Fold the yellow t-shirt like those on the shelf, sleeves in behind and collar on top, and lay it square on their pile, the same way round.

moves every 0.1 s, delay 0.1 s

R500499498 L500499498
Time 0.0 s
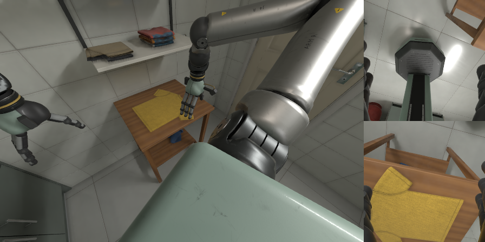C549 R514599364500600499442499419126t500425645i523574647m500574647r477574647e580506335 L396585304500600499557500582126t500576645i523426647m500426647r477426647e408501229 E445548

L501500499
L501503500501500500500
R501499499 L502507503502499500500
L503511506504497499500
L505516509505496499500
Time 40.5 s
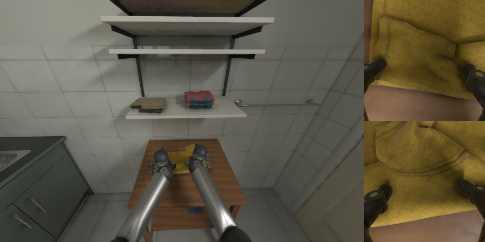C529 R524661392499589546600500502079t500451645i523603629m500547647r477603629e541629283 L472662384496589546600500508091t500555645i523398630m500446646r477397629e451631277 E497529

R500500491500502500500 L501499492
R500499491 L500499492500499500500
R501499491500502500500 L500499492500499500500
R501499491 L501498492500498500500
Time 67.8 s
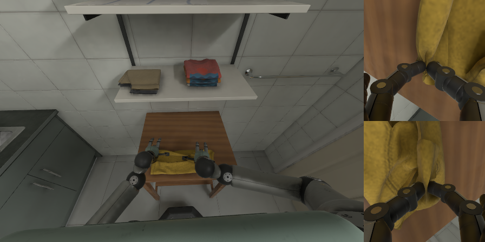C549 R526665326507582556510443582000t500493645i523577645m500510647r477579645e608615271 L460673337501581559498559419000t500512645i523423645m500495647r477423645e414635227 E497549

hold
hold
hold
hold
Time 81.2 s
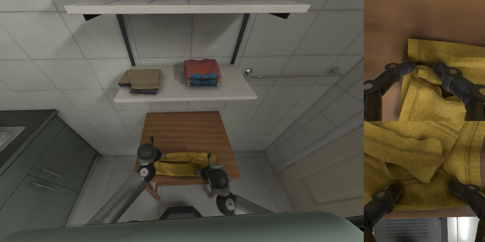C549 R534676312497589546600500506057t500462645i523603629m500537646r477603629e604626238 L461674330498594535600500505021t500520645i523397629m500481647r477397629e419637237 E497549

R499483501e513484551 L505487501503500501500
R499479504500500499500 L507484504504500501500
R500481505 L506485504504500500500
R500488501 L504489502
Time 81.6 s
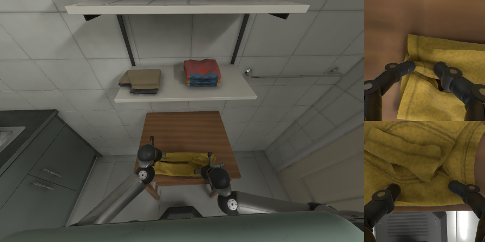C549 R533670312497589546600500505057t500462645i523603629m500537646r477603629e610620256 L462670329497592539600501505021t500520645i523397629m500481647r477397629e413634241 E497549

R499495497
hold
hold
hold
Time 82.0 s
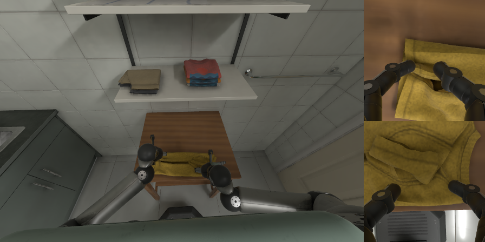C549 R533667313498589546600500505057t500462645i523603629m500537646r477603629e612617261 L463667330498591541600500505021t500520645i523397629m500481647r477397629e411633243 E497549

L500500499
R499499499
R499499499
hold
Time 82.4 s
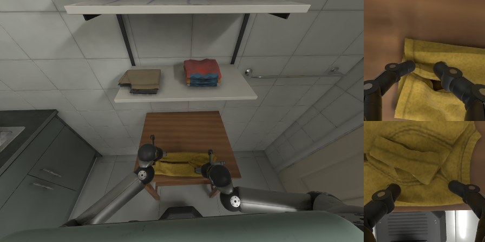C549 R533668313497589546600500505057t500462645i523603629m500537646r477603629e611617261 L464668330498591541600500505021t500520645i523397629m500481647r477397629e411633243 E497549

hold
B500499500
B500491500
B501476500
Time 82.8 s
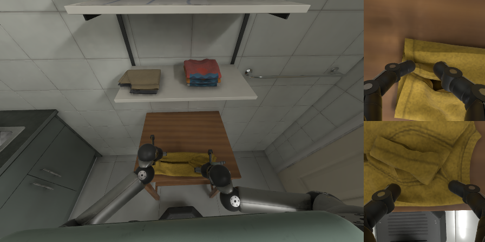C549 R533667313498589546600500505057t500462645i523603629m500537646r477603629e612617261 L464668330498591541600500505021t500520645i523397629m500481647r477397629e411633243 E497549

B502461500
B502451499
B501448499
L501499499 B501454500
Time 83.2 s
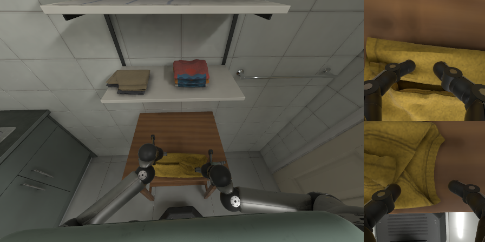C549 R534667313498589546600500505057t500462645i523603629m500537646r477603629e609617260 L464668330498591541600500505021t500520645i523397629m500481647r477397629e408633243 E497549

B501467500
R494498499 B501484500
hold
hold
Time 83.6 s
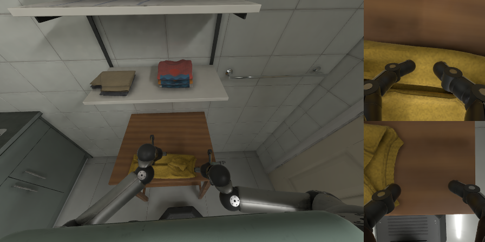C549 R532668313497589546600501506057t500462645i523603629m500537646r477603629e609617261 L462667330497591541600501505021t500520645i523397629m500481647r477397629e409633242 E497549

hold
hold
hold
hold
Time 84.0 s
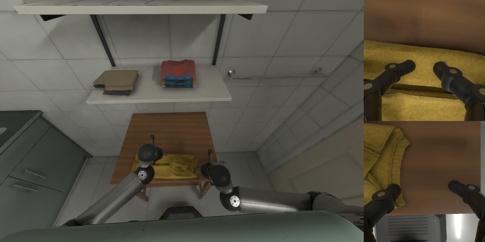C549 R533667313498589546600500505057t500462645i523603629m500537646r477603629e612617261 L464668330498591541600500505021t500520645i523397629m500481647r477397629e411633243 E497549

hold
hold
R491498500499492500500t500499500 L496499497501498500500t500501500m500499500
R484498502498485499500t500496500m500504500 L493499494501495500500t500505500m500496500
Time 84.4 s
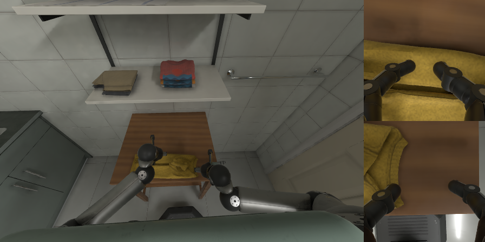C549 R533667313497589546600500507057t500462645i523603629m500537646r477603629e611617260 L464668330498591541600500505021t500520645i523397629m500481647r477397629e411633243 E497549

R483499501498483499500t500492500m500508500 L492499493501494500500t500508500m500492500
R484498504499482499500t500491500m500509500 L492500493501494500500t500511500m500490500
R485499503499482499500 L491500494501494500500t500512500m500488500
R485499503499482498500 L492500494501494500500t500512500m500488500
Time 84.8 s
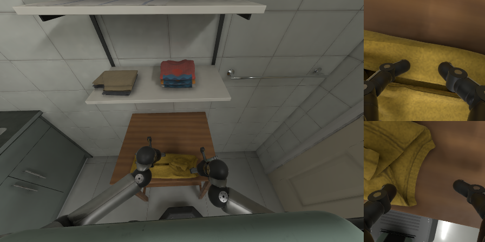C549 R526667314487591541595499532071t500455645i523603629m500544647r477603629e594631241 L460668328494591542599500514036t500528645i523397629m500474647r477397629e404630245 E497549

R486499503499482498500e465511484 L493500494501494500500t500513500m500488500
R486498504499482498500e467508489 L492499494501494501500t500513500m500488500
R485498503498483499500e470506495 L492499493501494501500t500513500m500488500
R484498503498483499500e473505501 L492499493501494500500t500513500m500488500
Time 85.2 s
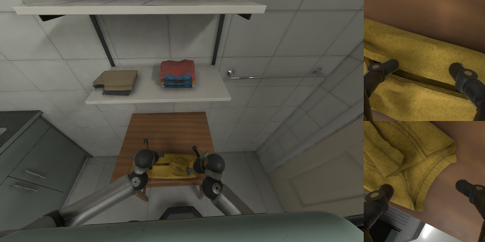C549 R519667316480592534583497556076t500453645i523603629m500546646r477603629e578637232 L456668325489590543597501523064t500541645i523397629m500460647r477397629e397626248 E497549

R484498503498482498500e476505504 L493500493501494500500t500513500m500488500
R485498503498482498500e479503507 L493500494501494500500
R486498503499483499500e480502510 L492499494501494500500
R485498503499482499500e480502511 L493499493501494500500
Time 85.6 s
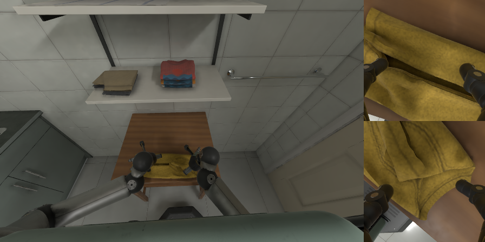C549 R513667317475594524565497576076t500452645i523603629m500546646r477603629e568639234 L453668323485589543595500532089t500554645i523397629m500447647r477397629e391621251 E497549

R485498503498482499500 L493499493501495500500
R485498503498483498500 L493500494501495500500
R485498503498483498500 L493500494501494501500
R486500503498484499500 L493500494501494501500
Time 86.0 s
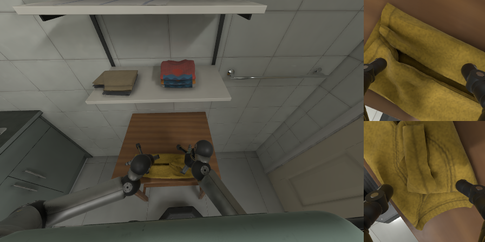C549 R506666319473595514543498590076t500452645i523603629m500546646r477603629e560639239 L449668320482588543592500540091t500556645i523397629m500446647r477397629e387617254 E497549

R491506501499490500500 L496505496
R497512500 L499511497
R501515499 L501514498
R501515499500500500500 L501513499
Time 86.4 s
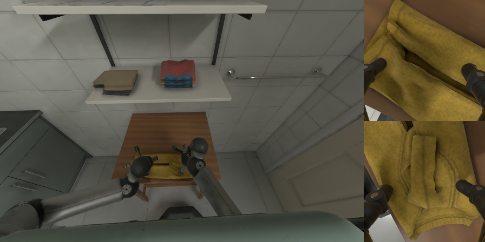C549 R502670319472596509531500595076t500452645i523603629m500546646r477603629e554639240 L447671319479588543590500544092t500556645i523397629m500446647r477397629e385615254 E497549

R501511499 L501510499
R501507499 L501507500
R501504500 L501505499
R500503499 L501504499
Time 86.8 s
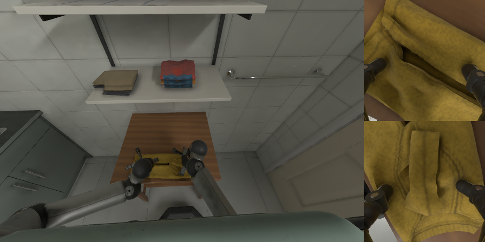C549 R503675319472596509531500595076t500452645i523603629m500546646r477603629e551639237 L448676319479588543590500544092t500556645i523397629m500446647r477397629e387618252 E497549

R500504499 L501504499
R501504499 L501504499
hold
hold
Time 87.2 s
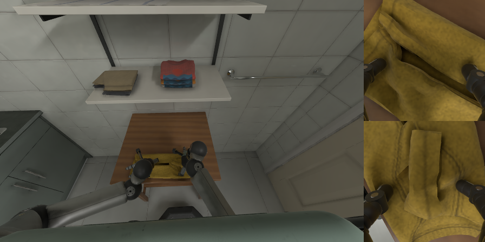C549 R503677319472596509531500595076t500452645i523603629m500546646r477603629e549639236 L447678319479588543590500544092t500556645i523397629m500446647r477397629e387619251 E497549

hold
L501501499
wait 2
R502499500
hold
Lm500499500
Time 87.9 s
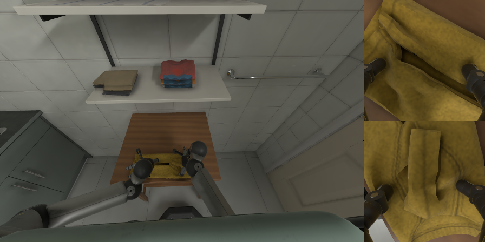C549 R503677319472596509531500595076t500452645i523603629m500546646r477603629e549639236 L447678319479588543590500544092t500556645i523397629m500446647r477397629e387618251 E497549

R500500499
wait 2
Le499502491
Lt500501500e498502487
Le499502487
R501499500500502500500 L501501502501501499500
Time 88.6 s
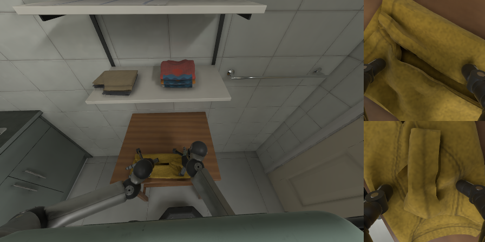C549 R503677319472596509531500595076t500452645i523603629m500546646r477603629e549639236 L447678319479588543590500544092t500556645i523397629m500446646r477397629e387618250 E497549

R502500501500504500500 L502501508501504499500
R503500502500506500500 L503500514500506500500m500501500
R503500502500507500500 L504500517500507500500
R503499502500508500500 L504501518500508500500
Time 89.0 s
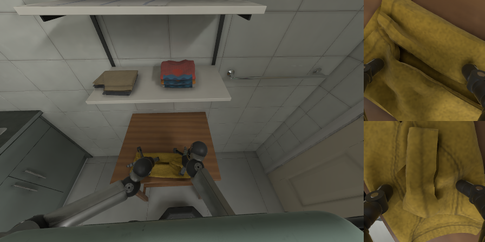C549 R503677320473596511536500593076t500452645i523603629m500546646r477603629e550639237 L448678323481588544592500539094t500556645i523397629m500444646r477397629e390622244 E497549

R503499501500509500500 L504500518501509500500m500502501
R503500501500510500500 L505500519501510500500m500503501
R503500501500510500500 L506500520500511500500
R502500501500511500500 L507501521500511500500
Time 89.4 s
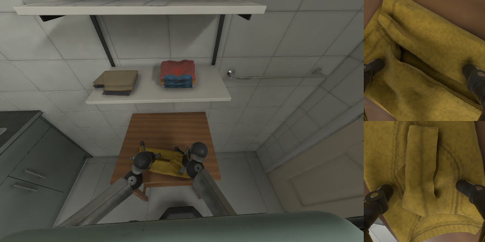C549 R504677321475596514548500588076t500452645i523603629m500546646r477603629e552639237 L450678331487588546596500527094t500556645i523397629m500444646r477397629e402630236 E497549

R502500501500511500500 L507501522501511500500m500503501e536513493
R502500501500512500500 L508501523501512500500e536511498
R501499500500512500500 L508501523500513500500e539510502
R501500500500513500500 L510501523500513500500
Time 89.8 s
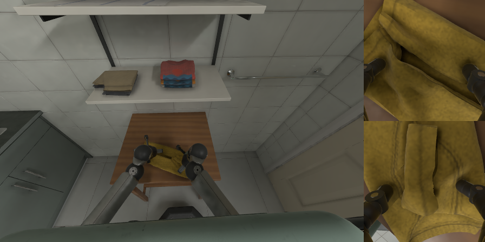C549 R505677322477596518562500578076t500452645i523603629m500546646r477603629e555639238 L453678341495588547599500510093t500556645i523397629m500445647r477397629e418636233 E497549

R500500500500513500500 L511501523501513499500
R499500500500513500500 L512501523501514499500m500503500
R499500500500513500500 L513501523500514500500
R498500500499513500500 L514501523500514500500
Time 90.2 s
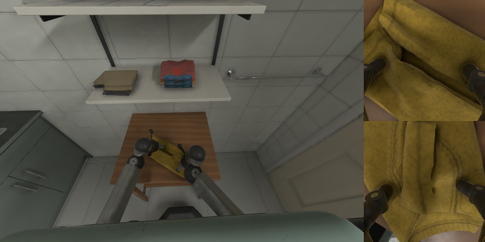C549 R505677322481595523576500565076t500452645i523603629m500546646r477603629e560639242 L457678351504588548600500491093t500556645i523397629m500446647r477397629e433639236 E497549

R497499500499513500500 L514501522500514499500
R497500499500514499500 L515501521500514499500
R497500499500514499500 L516501519500514500500t500499500
R497500499499513500500 L516501518500514500500e513495526
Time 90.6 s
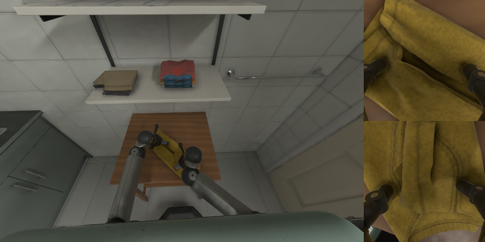C549 R504677323486595526588499548076t500452645i523603629m500546646r477603629e566638250 L463678360514588546596500471093t500557645i523397629m500446646r477397629e444638245 E497549

R496500499499514500500 L517501518500514500500m500502501e510493527
R495500499500514500500 L517501517500514499500e510492526
R495499499500513500500 L517501516500514499500m500501501
R495500498499513500500e503494519 L517501513500514500500t500499500
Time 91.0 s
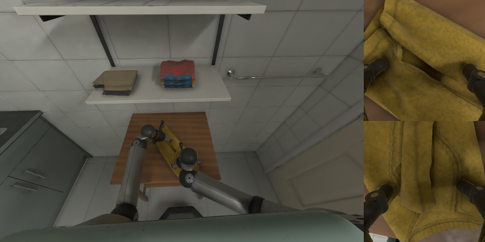C549 R502677323492595529596499529076t500452645i523603629m500546646r477603629e570635261 L470678367523588542588500452092t500556645i523397629m500446647r477397629e449636256 E497549

R495500499500513500500e502495515 L518500512500514500500
R495499498500512500500m500500501e500495515 L517500511500513500500
R495499499500512500500 L516501510500512499500t500499500e500490523
R495500499500512500500 L516501508500512499500e497490524
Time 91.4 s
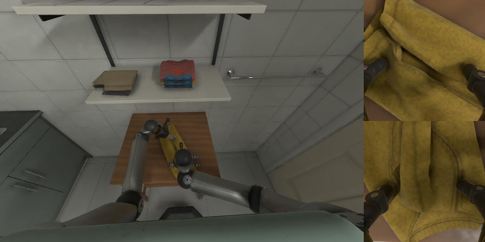C549 R500677322497595530599500510076t500452645i523603629m500547646r477603629e572632270 L477677373530588537577501436092t500556645i523397629m500446647r477397629e452632264 E497549

R494500499499511500500 L515500507499511500500
R495500498499510500500t500499500 L515500506499511500500
R495500498500510500500t500500501 L515501505500511500500t500499500
R495500498500509500500t500504500i500499501m500494499r500498502 L513501504500510500500m500501500
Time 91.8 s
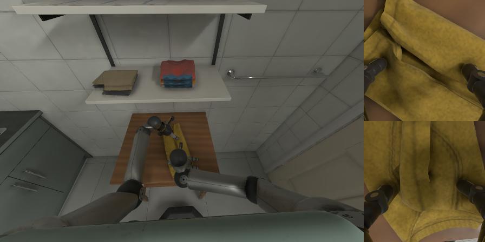C549 R498677322502595530600500493077t500453645i523603629m500547647r477603629e570629277 L484677376536588531565500424092t500556645i523397629m500446647r477397629e452628273 E497549

R495499499500508500500t500508500i500495504m500489499r500494505 L512500503500509500500
R496499499500508500500t500510500i500492507m500486499e494499502 L511500502500508500500
R496500499500507500500t500509499r500494505e495501499 L510500501499507500500
R497500498500505500500t500507499i500494505r500494505 L508500500499506500500
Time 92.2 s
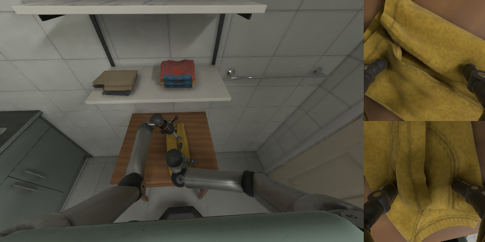C549 R496677322506595530598499480063t500458645i523599632m500538646r477598633e568627281 L489678377540588527554501416091t500556645i523397629m500447647r477397629e453625277 E497549

R499499499t500506500r500494505 Lt500499501
Rt500505500i500498501r500494504
Ri500501499r500499500 L501500500
Ri500503497r500503497 Lm500499500
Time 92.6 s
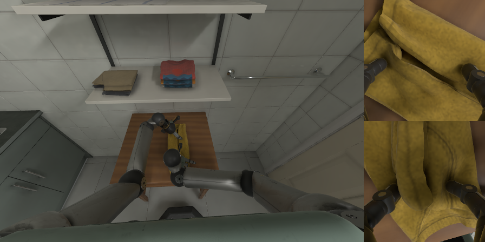C549 R495677322508595529597499476052t500464645i523593637m500533646r477592638e567627282 L491677377541588524550500413091t500555645i523397629m500446647r477397629e453624279 E497549

Ri500506495r500504497
Rt500502500i500507494r500503498
Ri500507494r500503498 Lt500501500
Ri500505496
Rt500498501m500503501r500503498
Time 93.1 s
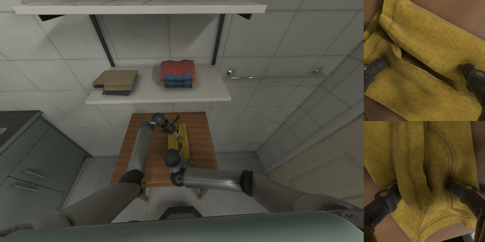C549 R495677322508595529597500476049t500466645i523594637m500533646r477596635e567627282 L491677377541588524550500413091t500555645i523397629m500446646r477397629e453624280 E497549

Rt500486502i500504497m500514502r500504497
Rt500475501i500510492m500525501r500505496
Rt500473499m500525499r500504496
Rt500475497i500506494m500522497r500503497 Lt500501499
R500500499t500481496m500516497
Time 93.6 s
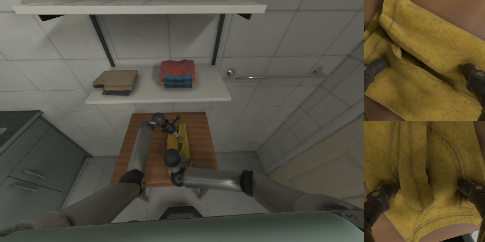C549 R495676322508595529597500476086t500448647i523600632m500552648r477601631e567627282 L491677377542588524550500413092t500556645i523397629m500446646r477397629e453624280 E497549

Rt500486497i500503497m500508499
Rt500491497m500500501
Rt500494498i500504496m500496501
Rt500499500i500504496 L500500500500500500500
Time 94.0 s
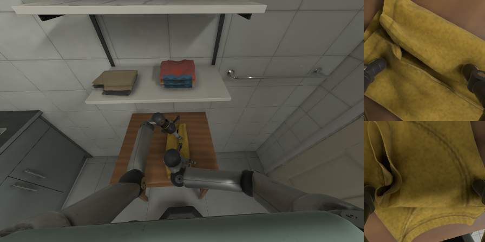C549 R495677322508595529597500476117t500431643i523600632m500566646r477602629e567627282 L491677377541588524550500413093t500556644i523397629m500446646r477397629e453624279 E497549

Rt500505502
Rt500511503i500502498m500495501r500499501
Rt500516503i500500499m500486502r500496504
Rt500519503i500497502m500477502r500494505 Lt500500501
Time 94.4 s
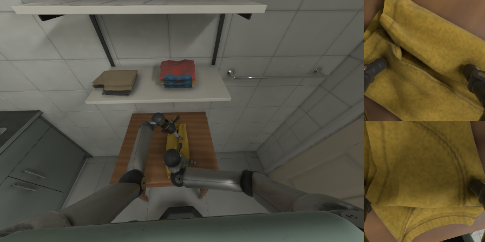C549 R495677322508595529597500476111t500433644i523600632m500562647r477602629e567627282 L491677377542588524550500413093t500556644i523397629m500446646r477397629e453624279 E497549

Rt500517502i500495504m500478501r500494505
Rt500511501i500495504m500488500r500494505 Lt500499501
Rt500507499i500497502m500497499r500494505 Lm500500501
Rt500507498i500498501m500499498r500493505
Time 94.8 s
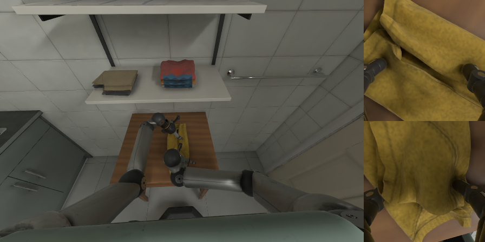C549 R495676322508595529597500476073t500450647i523592638m500541648r477596635e567627282 L491677377542588524550500413093t500556645i523397629m500446646r477397629e453624280 E497549

Rr500496503
Rt500505499r500499500
Rt500504500r500502499 Lm500499500
Rt500504500i500501499m500499500r500504497
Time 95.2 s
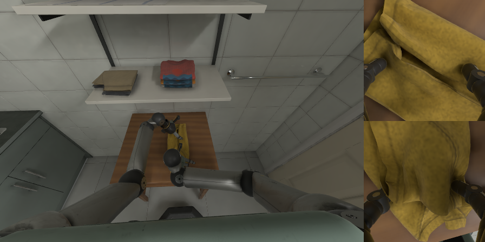C549 R495677322508595529597500476067t500455645i523590639m500540646r477591639e567627282 L491677377542588524550500413092t500556645i523397629m500446647r477397629e453624280 E497549

Ri500503498r500502498
Ri500505496r500504497 Lt500499500
Ri500506496
Rt500502500i500505496r500504497
Ri500504497r500502498
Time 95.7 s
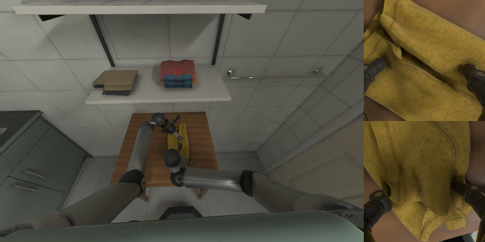C549 R495677322508595529597500476064t500458645i523594636m500540646r477596635e567627282 L491677377542588524550500413092t500556645i523397629m500446647r477397629e453624280 E497549

Ri500503498r500502498
Ri500503498r500503498
Lt500500499
Ri500502498
Rr500501499 Lm500499499
Rr500501499
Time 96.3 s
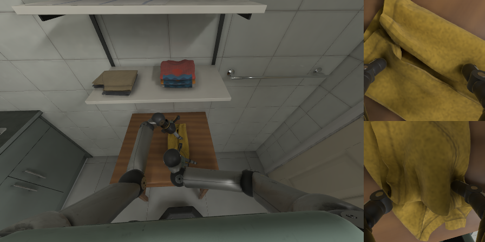C549 R495676322508595529597500476063t500459645i523599632m500540646r477600632e567627282 L491677377542588524550500413092t500556644i523397629m500446647r477397629e453624279 E497549

hold
hold
hold
Lt500499501m500500501
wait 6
L500500500500500500500e495498503
Le487497507
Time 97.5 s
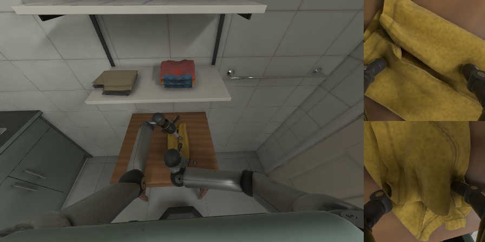C549 R495677322508595529597500476063t500459645i523598633m500540646r477601631e567627282 L491677377542588524550500413092t500556645i523397629m500446647r477397629e453624280 E497549

Le480495511
Le477494513
Le477492513
Le477491513
